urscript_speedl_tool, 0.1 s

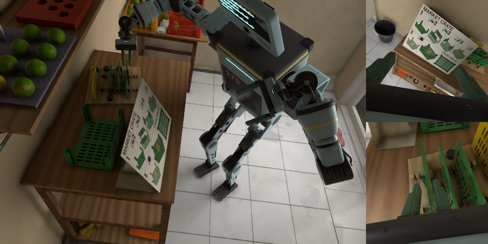R -209 1011 1223, 8 63 -77, -99 0 -10, 22. L 282 701 660, -79 61 -4, -21 -20 96, 110. Base. Camera 1145, 8 77 63, 100 -10 0

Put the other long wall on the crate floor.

speedl(in_tool([-0.049, -0.001, 0.059, 0.00, 0.00, 0.00]), a=5) # right
rq_move(203) # right
speedl(in_tool([0.000, 0.000, 0.000, 0.00, 0.00, 0.00]), a=5) # left
rq_move(0) # left
set_base([0.000, 0.000, 0.00])
